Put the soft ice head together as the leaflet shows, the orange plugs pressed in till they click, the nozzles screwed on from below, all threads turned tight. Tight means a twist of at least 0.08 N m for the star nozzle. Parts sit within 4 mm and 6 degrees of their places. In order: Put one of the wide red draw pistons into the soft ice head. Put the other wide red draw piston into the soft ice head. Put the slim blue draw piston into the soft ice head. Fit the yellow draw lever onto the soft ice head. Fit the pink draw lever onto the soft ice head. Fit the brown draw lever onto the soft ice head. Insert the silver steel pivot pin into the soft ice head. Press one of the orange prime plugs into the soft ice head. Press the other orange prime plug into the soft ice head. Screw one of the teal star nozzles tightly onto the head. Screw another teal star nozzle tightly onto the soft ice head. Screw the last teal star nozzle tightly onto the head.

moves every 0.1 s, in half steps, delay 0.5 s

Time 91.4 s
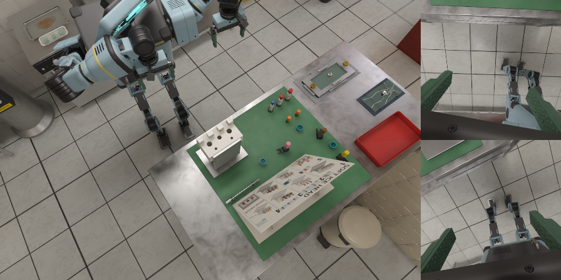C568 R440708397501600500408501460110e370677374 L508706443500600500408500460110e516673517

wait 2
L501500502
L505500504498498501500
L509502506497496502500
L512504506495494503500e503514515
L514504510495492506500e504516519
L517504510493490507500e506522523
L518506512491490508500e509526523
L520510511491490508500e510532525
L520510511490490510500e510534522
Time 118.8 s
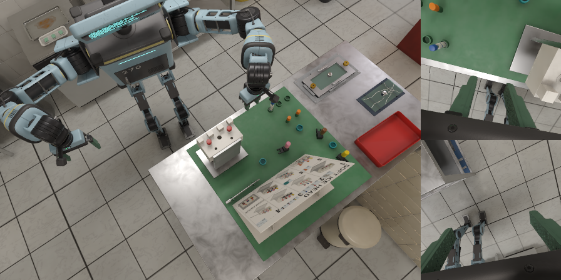C568 R366730332501600500408501460110e302700367 L536739387499600500420499439040e532701462

L560572552501498498500
L543568538501498498500
L525558521e504516518
L509534508e502506505
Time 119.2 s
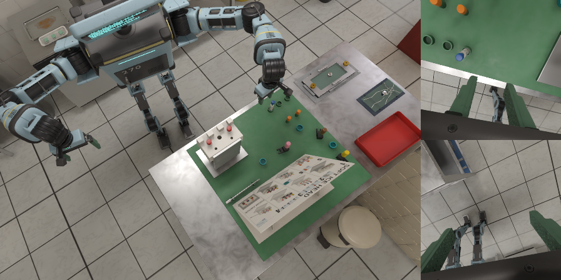C568 R366730332501600500408501460110e302700367 L551752401499600500422500438040e537708475

Le500500504
hold
hold
L503522499
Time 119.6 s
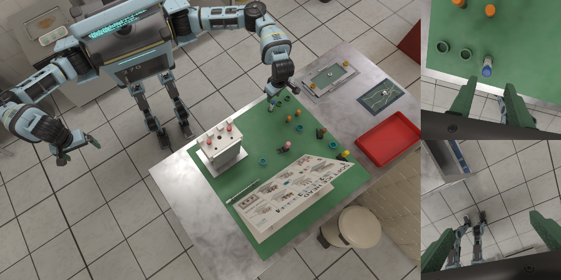C568 R366730332501600500408501460110e302700367 L561766409500600501422500437040e538714482

L504542500499500502500
L503552499
L502546501
L500528500
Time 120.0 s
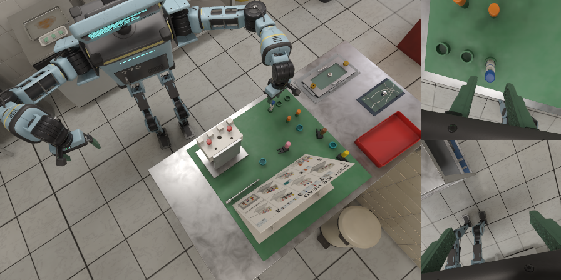C568 R366730332501600500408501460110e302700367 L561768409500600501422500437040e539714482

hold
hold
L500500500500500500460
L500500500
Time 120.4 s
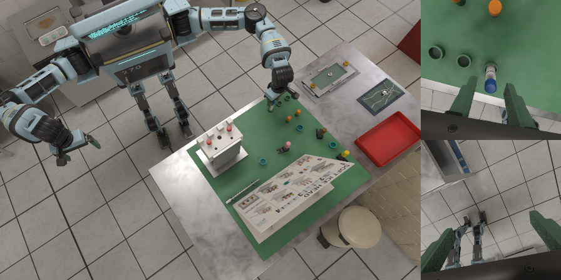C568 R366730332501600500408500460110e302700367 L562777409499600500422499437040e539717482

hold
hold
hold
hold
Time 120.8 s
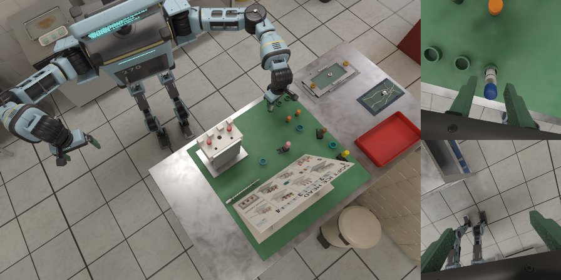C568 R366730332501600500408501460110e302700367 L562779409499600500422499437035e539718482

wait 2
L500474500
L497446496
L485422487
L471414474e495466481
L457414462500502500500e493460468
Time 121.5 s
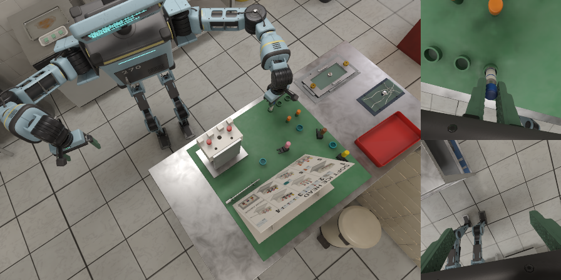C568 R366730332501600500408501460110e302700367 L562779409499600500422499437015e539718482

L447420452
L438428447501502498500
L436432443
L434434442500502500500
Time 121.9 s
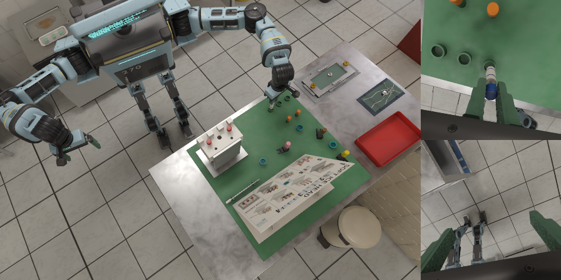C568 R366730332501600500408500460110e302700367 L560766407499600500422499437015e538713480

L435434440500504500500
L433436439e468460438
L433438439498502499500e464458438
L431438438498502499500e458462435
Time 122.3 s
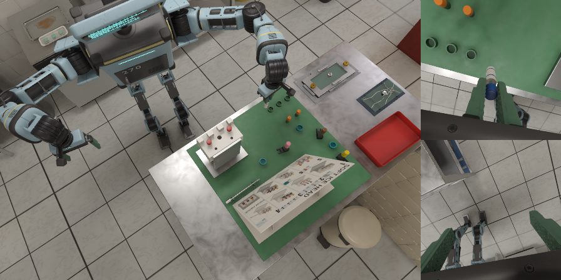C568 R366730332501600500408500460110e302700367 L550751399500600500422500438015e536707473

L433442439500504500500e452466434
L430442438
L426454436500502500500
L423466434500502500500
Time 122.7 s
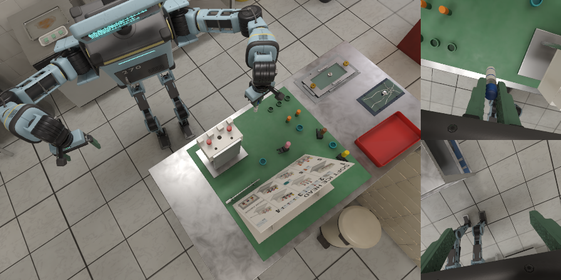C568 R366729332501600500408500460110e302700367 L533735384500600501420500440015e529697457

L422480431498502499500
L424500435498502499500
L433520444e446502449
L454540463500502500500e471510470
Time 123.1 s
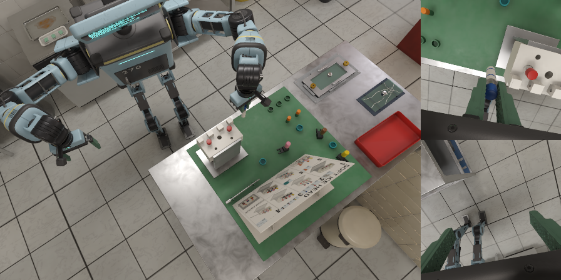C568 R366730332501600500408500460110e302700367 L518723371500600500419500441015e517691442

L479548481
L496534495
L500512500
hold
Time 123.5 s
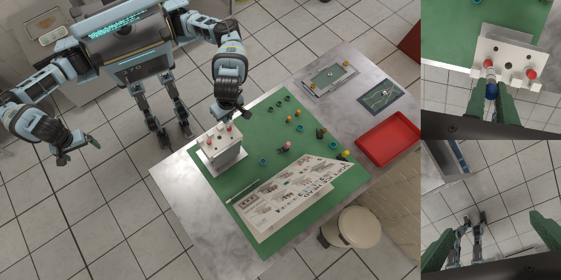C568 R366730332501600500408500460110e302700367 L502720357500600500418500443015e503690429

hold
hold
L503506499
L503510499501500503500
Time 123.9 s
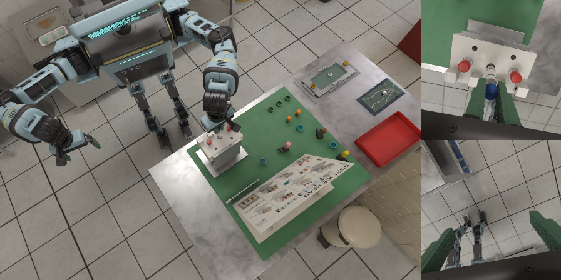C568 R367730332501600500408500460110e302700367 L497728353500600500418500443015e503693427

L501512498
L500510500501500503500
L500510500
L500510500
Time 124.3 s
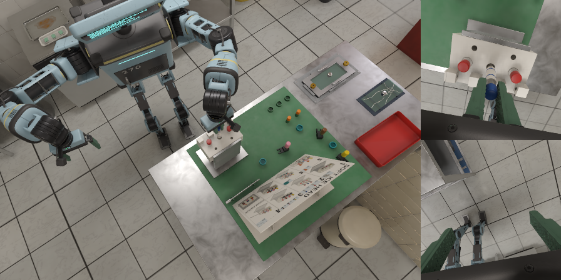C568 R366730332501600500408501460110e302700367 L497728353500600500418500443015e504693427

L500512500
L500512500
L500512500
L500508500
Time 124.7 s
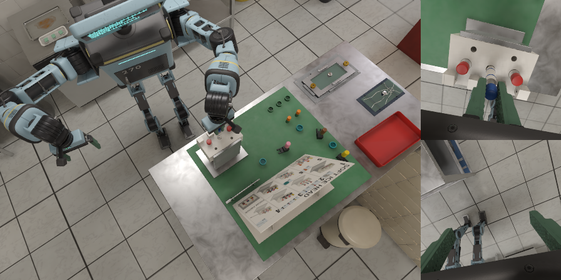C568 R366730332501600500408501460110e302700367 L497731353498600501418499443015e504694427

hold
hold
L500522500
L500546500
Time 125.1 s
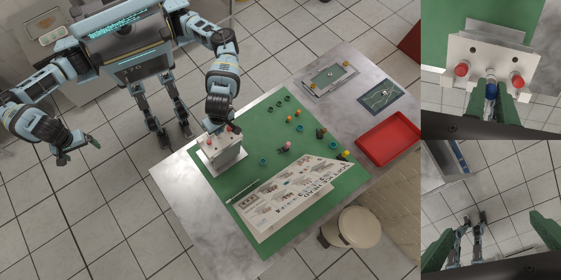C568 R366730332501600500408501460110e302700367 L497733353498600501418499443015e505695427

L500556500
L500548500
L499528502
L499510502500500500515e502498501
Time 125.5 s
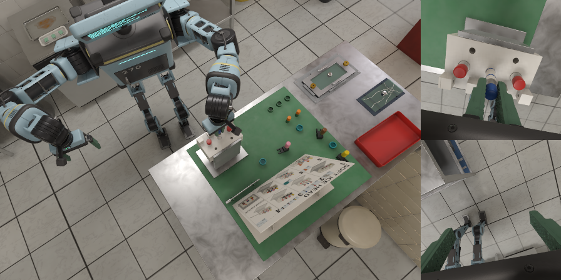C568 R366730332501600500408501460110e302700367 L497734353498600501418499443015e506696427

hold
hold
hold
hold
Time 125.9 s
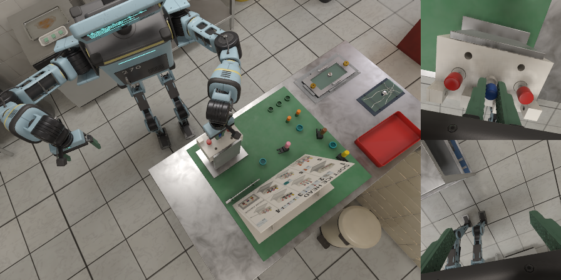C568 R366730332501600500408501460110e302700367 L497745353498600501418499443015e509701428

hold
hold
L500472500
L505446498500502500508
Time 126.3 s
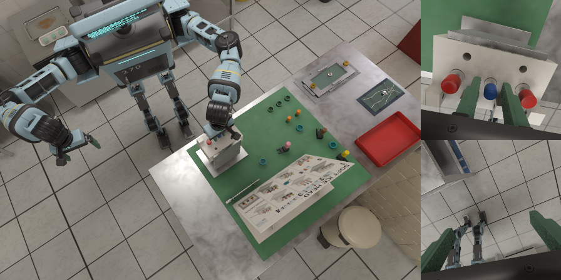C568 R366730332501600500408501460110e302699367 L497745353498600501418499443030e509701428

L523436497496512500500
L546444496492522498500
L577466493488536498500
L600492490483550497500
L607526489480560495500e539520524
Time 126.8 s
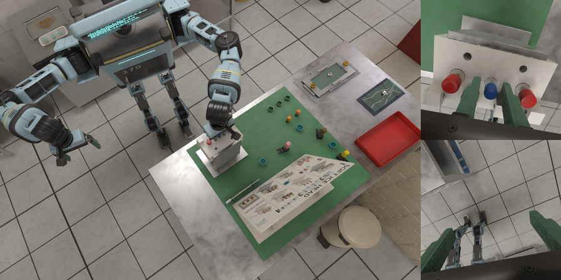C568 R366730332501600500408500460110e302699367 L497743353498600501418499443030e508700428

L600552490478562494500e544532532
L587574492481560494500e543546526
L574580491482556495500e534552521
L557576493486544497500e525550516
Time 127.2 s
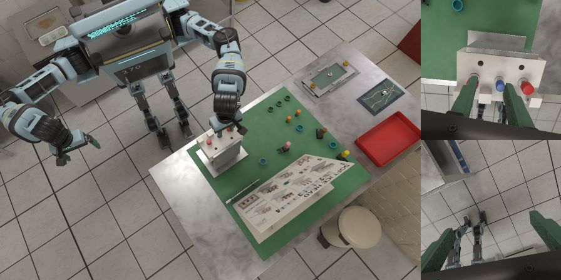C568 R366730332501600500408501460110e302699367 L510732352499600494408497462038e509697430

L544558495488530498500e518536513
L524534498494516499500
L507512499
hold
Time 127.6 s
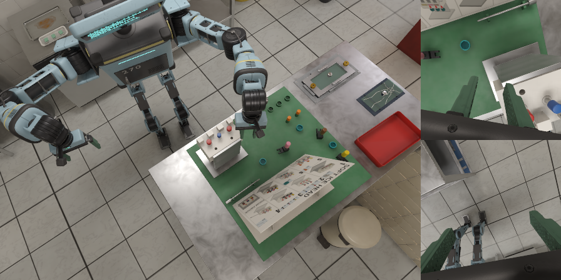C568 R366730332501600500408501460110e302700367 L530744350497598480400498506038e518706435

hold
hold
L502500501 B503503502
B510508504
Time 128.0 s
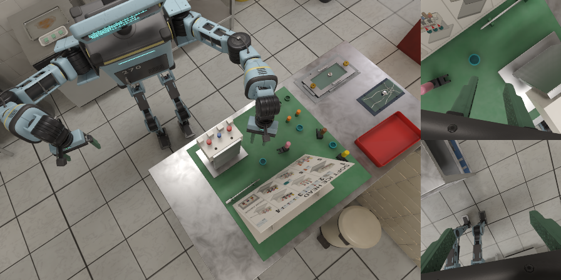C568 R366730332501600500408500460110e302700367 L538754349493596474403500525038e520711436

B517513507
B523519510
B529524513
B534528515
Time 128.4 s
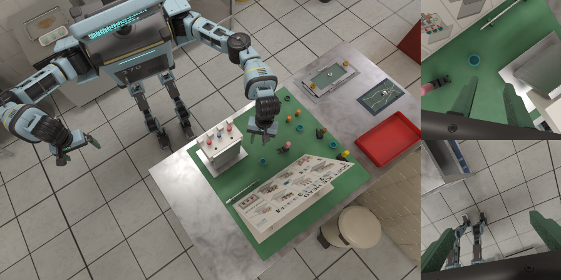C568 R366730332501600500408501460110e303700366 L538754349494596474403500525038e520711436

B539531517
L501504498500500500500 B542534518
L501502498 B544536520
B545537520
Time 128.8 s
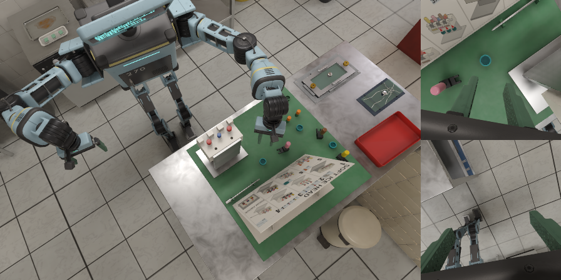C568 R379730327501600500409501458110e317700359 L550754348494596474403500522038e532711435

B545538520
B545537520
B543536520
B540533518
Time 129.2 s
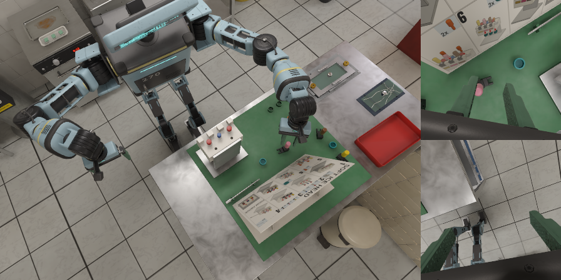C568 R406730316501600500412501453110e344700345 L576754346496596473401501517038e555711432

B536530516
B532526514
B526521512
B520516509
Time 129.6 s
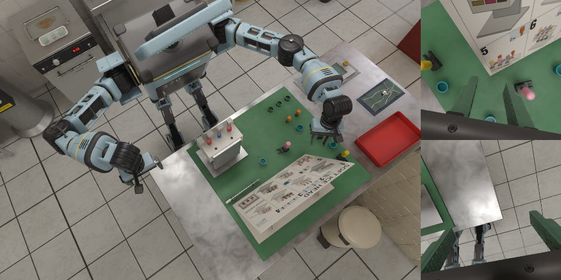C568 R435730308501600500414500448110e367700334 L603754347497596473401500512038e574711431

B513511506
B507506503
hold
hold
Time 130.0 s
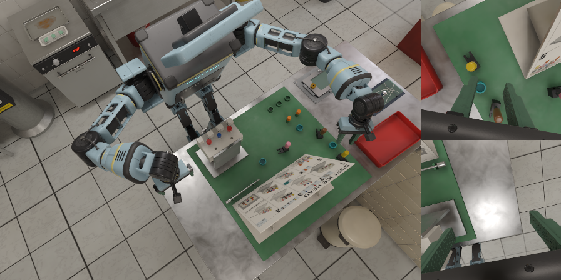C568 R465730300501600500417500444110e397700322 L630754348498596473400500506038e598711431

hold
hold
hold
L498534493
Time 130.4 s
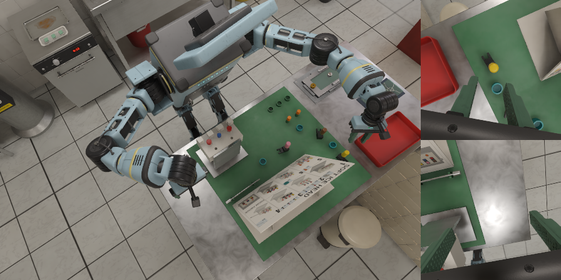C568 R473730299500600500418500442110e403700320 L638754349499596473400500505038e603711432

L492566485
L492574482
L496560486
L499534492
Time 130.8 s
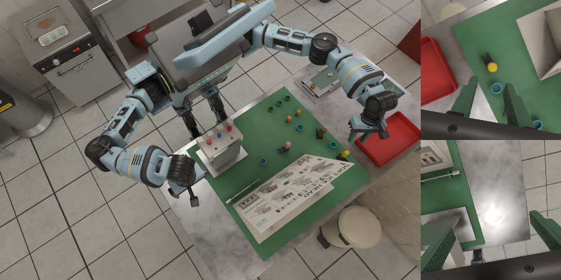C568 R473730299501600500418501442110e403700320 L637754349499596473400500505038e602711432

L500512497
hold
hold
L500518497500504500500
